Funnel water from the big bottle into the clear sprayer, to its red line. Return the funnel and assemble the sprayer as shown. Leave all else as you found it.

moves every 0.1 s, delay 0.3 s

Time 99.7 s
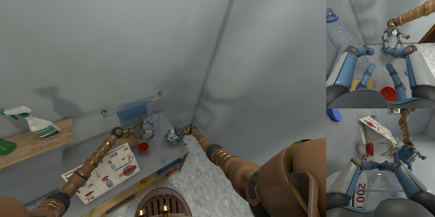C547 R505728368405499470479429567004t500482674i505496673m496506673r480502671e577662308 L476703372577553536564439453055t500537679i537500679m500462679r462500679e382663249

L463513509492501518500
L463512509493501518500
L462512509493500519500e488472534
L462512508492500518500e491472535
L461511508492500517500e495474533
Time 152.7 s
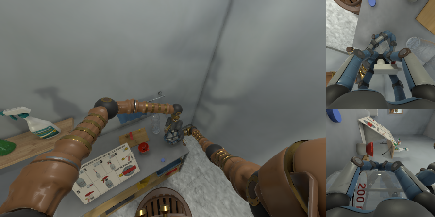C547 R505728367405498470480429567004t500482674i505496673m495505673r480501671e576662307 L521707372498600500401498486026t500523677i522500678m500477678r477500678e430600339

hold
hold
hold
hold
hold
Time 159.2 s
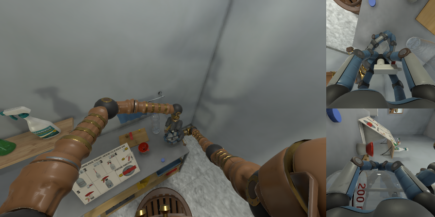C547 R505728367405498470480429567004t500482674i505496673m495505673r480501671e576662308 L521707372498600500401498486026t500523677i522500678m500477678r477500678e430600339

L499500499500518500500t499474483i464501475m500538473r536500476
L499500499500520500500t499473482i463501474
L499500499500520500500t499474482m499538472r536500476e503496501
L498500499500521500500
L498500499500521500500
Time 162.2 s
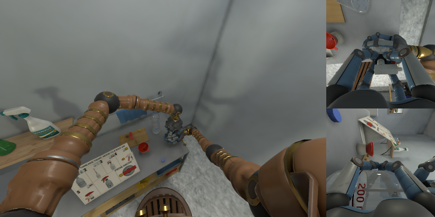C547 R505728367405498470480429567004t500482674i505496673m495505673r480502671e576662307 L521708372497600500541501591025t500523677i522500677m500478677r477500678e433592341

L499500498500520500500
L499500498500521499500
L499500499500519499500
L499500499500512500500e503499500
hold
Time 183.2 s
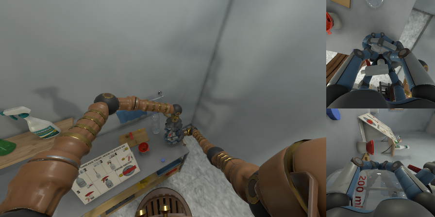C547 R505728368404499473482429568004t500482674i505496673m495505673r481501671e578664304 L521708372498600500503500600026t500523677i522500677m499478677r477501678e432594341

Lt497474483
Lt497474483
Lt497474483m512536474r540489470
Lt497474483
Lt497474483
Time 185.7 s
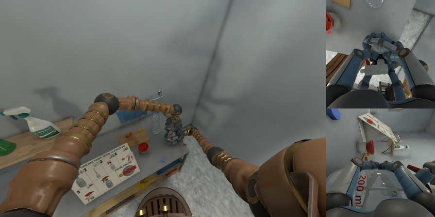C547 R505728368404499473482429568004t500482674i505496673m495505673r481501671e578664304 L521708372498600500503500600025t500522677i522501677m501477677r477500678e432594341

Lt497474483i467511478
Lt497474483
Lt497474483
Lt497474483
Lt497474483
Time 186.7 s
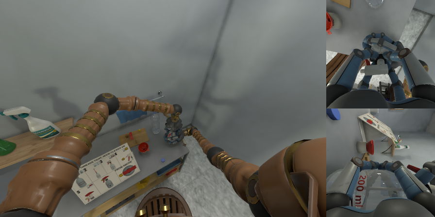C547 R505728368404499473482429568004t500482674i505496673m495505673r481501671e578664304 L521708372498600500503500600026t500522677i522500677m501477677r477500678e432594341

Lt497474483
Lt497474483
Lt497474483
Lt497474483
Lt497474483
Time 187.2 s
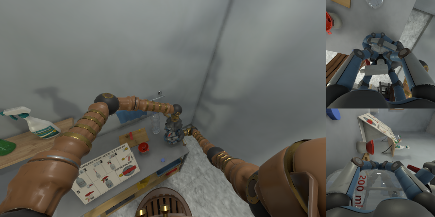C547 R505728368404499473482429568004t500482674i505496673m495505673r481501671e578664304 L521708372498600500503500600025t500522677i522500677m501477677r477500678e432594341

Lt497474483
Lt497474483
Lt497474483m509536474
Lt497474483
Lt497474483r539492470
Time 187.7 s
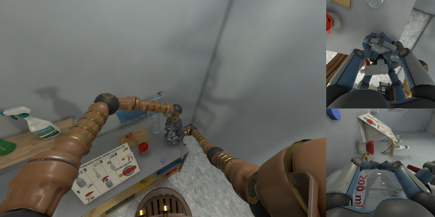C547 R505728368404499473482429568004t500482674i505496673m495505673r481501671e578664304 L521708372498600500503500600025t500522677i522500677m501477677r477500678e432594341

Lt497474483
Lt497474483
Lt497474483
Lt497474483
Lt497474483
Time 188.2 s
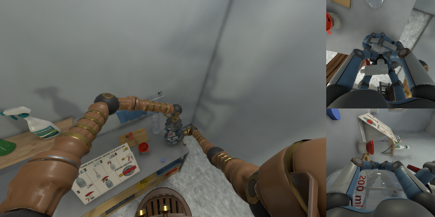C547 R505728368404499473482429568004t500482674i505496673m495505673r481501671e578664304 L521708372498600500503500600026t500522677i522500677m500477677r477500678e432594341

Lt497474483
Lt497474483
Lt497474483
Lt497474483
Lt497474483
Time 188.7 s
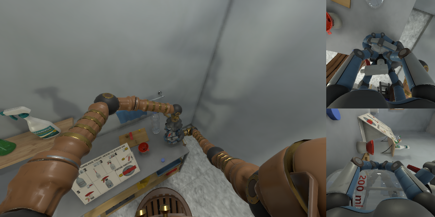C547 R505728368404499473482429568004t500482674i505496673m495505673r481501671e578664304 L521708372498600500503500600026t500522677i522500677m500477677r477500678e432594341

Lt497474483i467510478
Lt497474483
Lt497474483
Lt497474483
Lt497474483
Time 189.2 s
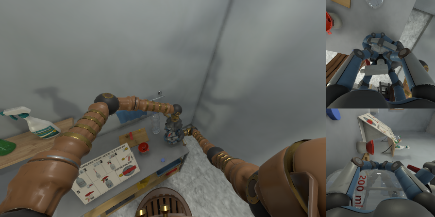C547 R505728368404499473482429568004t500482674i505496673m495505673r481501671e578664304 L521708372498600500503500600026t500522677i522500677m500477677r477500678e432594341

Lt497474483
Lt497474483
Lt497474483
Lt497474483
Lt497474483
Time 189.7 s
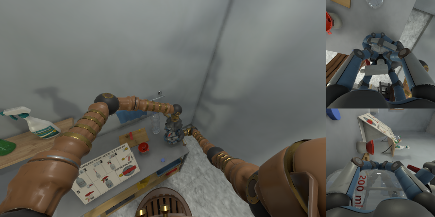C547 R505728368404499473482429568004t500482674i505496673m495505673r481501671e578664304 L521708372498600500503500600026t500522677i522500677m500477677r477500678e432594341

Lt497474483m509536475
Lt497474483
Lt497474483
Lt497474483
Lt497474483
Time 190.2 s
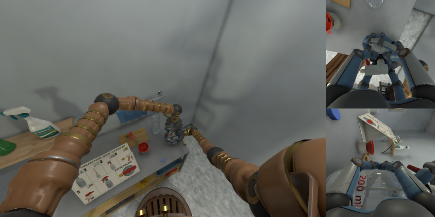C547 R505728368404499473482429568004t500482674i505496673m495505673r481501671e578664304 L521708372498600500503500600026t500522677i522500677m500477677r477500678e432594341

Lt497474483
Lt497474483
Lt497474483
Lt497474483
Lt497474483
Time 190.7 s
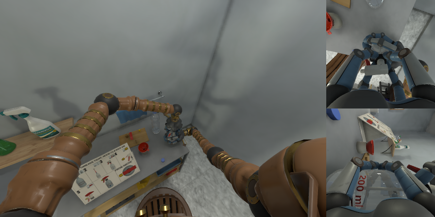C547 R505728368404499473482429568004t500482674i505496673m495505673r481501671e578664304 L521708372498600500503500600026t500522677i522500677m500477677r477500678e432594341

Lt497474483
Lt497474483
Lt497474483
Lt497474483
Lt497474483
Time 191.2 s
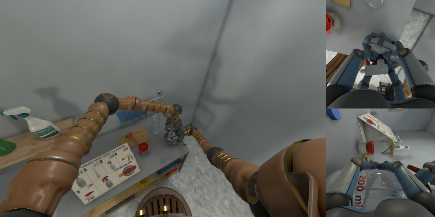C547 R505728368404499473482429568004t500482674i505496673m495505673r481501671e578664304 L521708372498600500503500600026t500522677i522500677m500477677r477500678e432594341

Lt497474483
Lt497474483r539493470
Lt497474483
Lt497474483
Lt497474483
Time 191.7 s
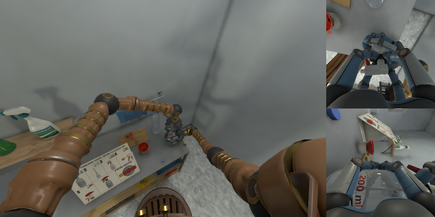C547 R505728368404499473482429568004t500482674i505496673m495505673r481501671e578664304 L521708372498600500503500600026t500522677i522500677m500477677r477500678e432594341

Lt497474483
Lt497474483
Lt497474483
Lt497474483
Lt497474483
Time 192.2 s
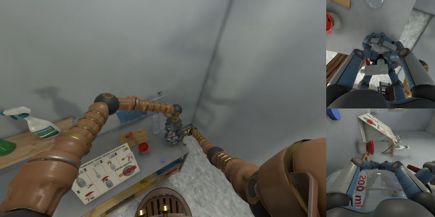C547 R505728368404499473481429568004t500482674i505496673m495505673r481501671e578664304 L521708372498600500504500600026t500523677i522500677m500477677r477501678e432594341

Lt497474483
Lt497474483
Lt497474483
Lt497474483
Lt497474483
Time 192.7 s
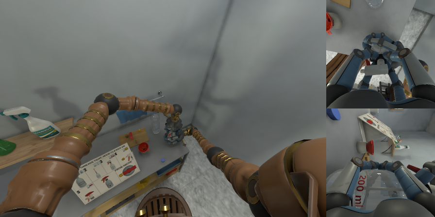C547 R505728368404499473481429568004t500482674i505496673m495505673r481501671e578664304 L521708372498600500504500600026t500523677i522500677m500477677r477501678e432594341

Lt497474483
Lt497474483
Lt497474483
Lt497474483
Lt497474483
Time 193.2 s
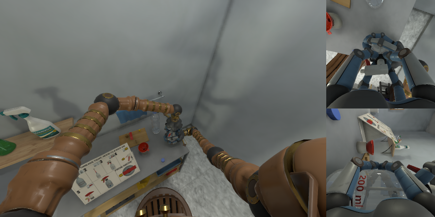C547 R505728368404499473481429568004t500482674i505496673m495505673r481501671e578664304 L521708372498600500504500600026t500523677i522500677m500477677r477501678e432594341

Lt497474483
Lt497474483
Lt497474483
Lt497474483
Lt497474483
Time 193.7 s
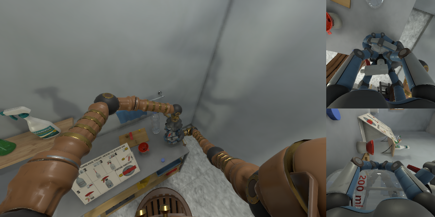C547 R505728368404499473481429568004t500482674i505496673m495505673r481501671e578664304 L521708372498600500504500600026t500523677i522500677m500477677r477501678e432594341

Lt497474483
Lt497474483
Lt497474483
Lt498485492i480504490m504521488r524496486
Lt500499499i498501499m501502499r503500499
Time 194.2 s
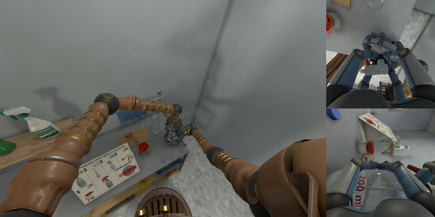C547 R505728368404499473481429568004t500482674i505496673m495505673r481501671e578664304 L521708372498600500504500600026t500523677i522500677m500477677r477501678e432594341

Lt500501500i501500500m500499500r499500500
Lt500501500i501501500m501499500
R499497498501499500500 Lt500502500i502502500m501499500r499499499
Lm502499499r498499499
R499498498 Lt500509500i510502500m502491500r491499500
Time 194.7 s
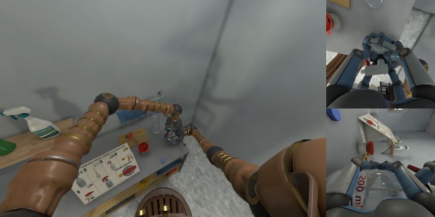C547 R505728368404499472481429568004t500482674i505496673m495505673r481501671e577663305 L521708372498600500505500600030t500524677i524499678m499475678r475502679e432594341

Lt500510501i514501500m502487500r489499500
Lt500509501i511500501r491499501
Li505499501m499495501
hold
hold
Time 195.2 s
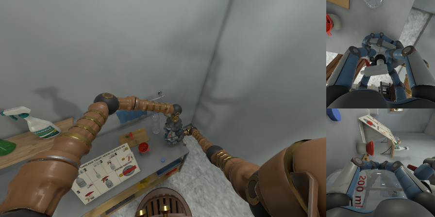C547 R505728368404498471481429568004t500482674i505496673m495505673r481502671e577663306 L521708372499600501506500600049t500534678i535501678m501465678r466500678e432594341

L499499498501499500500r499500500
L500498498501497500500
L500497498500495500500
L500497498500494500500
L500493498500495500500t500501500
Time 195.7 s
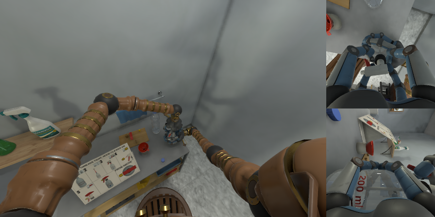C547 R505728368404499471481429568004t500482674i505496673m495505673r481502671e577663306 L521708372499600501504499600055t500537679i538500679m500462679r463500679e432594341

L500483498e499491502
L500475499e498484503
L500473499
L500472499t500496500i495500500m500505500r505500500
L500472499
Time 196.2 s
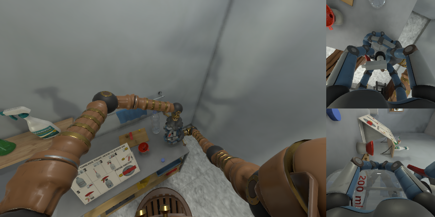C547 R505728368404499471481429568004t500482674i505496673m495505673r481502671e577663306 L521703372499600501497499600056t500537679i538500679m500462679r463500679e431592341

L497472500500499499500t500496500i495500500m500505500r505500500
L491473499502496498500t500496500i495500500m500505500r504500500e486484501
L480480499504491497500t500499500i497500499m500503499r503500499e476486499
L464497498505485496500t500493497i488500495m500512495r512500495e460496494
L453511497505482495500t500501500i499500500m500501500r501500500e450505489
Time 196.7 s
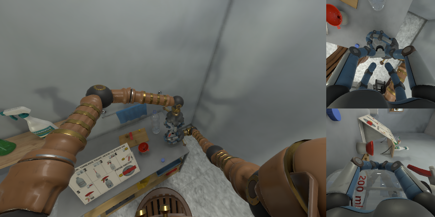C547 R505728368404498471481429568004t500482674i505496673m495505673r481502671e577663306 L521688372500600502495498600046t500533679i533500679m500467679r468500679e428583342

L449518495503482495500t500494497i491500496m500509496r509500496e449513485
L450520494502482496500t500488495i484500492m500516492r516500492e453516483
L451522493502481496500t500502502i503500502m500497502r497500502e455514481
L451522493501480496500t500500501i499500500m500501500r501500500
L451521495500480496500t500507504i513500506m500487506r487500506
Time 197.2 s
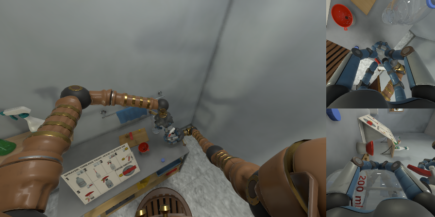C547 R505728368404499471481429568004t500482674i505496673m495505673r481502671e577663306 L500690372505599511465492593031t500527676i523500676m500477676r477500676e405581338

L452521498499480497500
L452522502498479497500e469516477
L454525507497478498500
L458526515496479499500t500501500
L463529521496481500500
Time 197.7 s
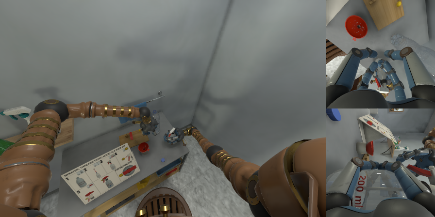C547 R505728368404499471481429568004t500482674i505496673m495505673r481502671e578663306 L473703370508599514432495573037t500529678i528500678m500472678r472500678e381590325

L467530526496483501500
L471531530496485501500
L475532533496487501500e522520508
L478533534496488502500e529520511
L481532535497490502500e535522512
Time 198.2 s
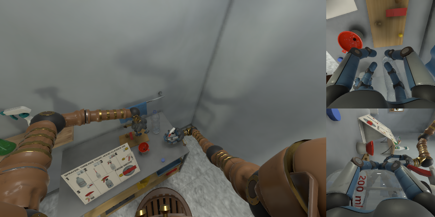C547 R505728368404499472481429568004t500482674i505496673m495505673r481502671e578663306 L452719381505600508410501544040t500530679i529500679m500471679r471500678e374601317

L483530532498491502500
L486526528499493502500
L489521522500495502500
L492514516501497501500
L496508510502498501500
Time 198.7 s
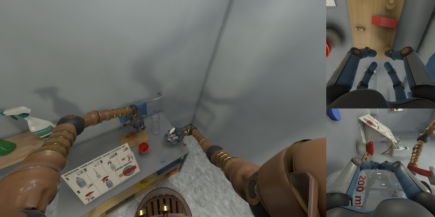C547 R505728368404499472481429568004t500482674i505496673m495505673r481502671e578663306 L440737400502600500403502524040t500530679i529500679m500471679r471500678e389613321

L499502504
hold
hold
L500499499
hold
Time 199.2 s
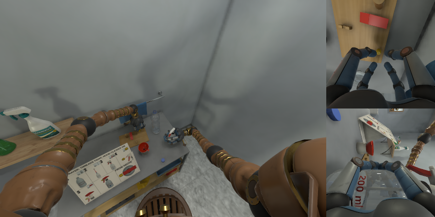C547 R505728367404499471481429568004t500482674i505496673m495505673r481502671e577663306 L436744406500600500402500519040t500530679i529500679m500471679r471500678e400619324

hold
hold
hold
hold
hold
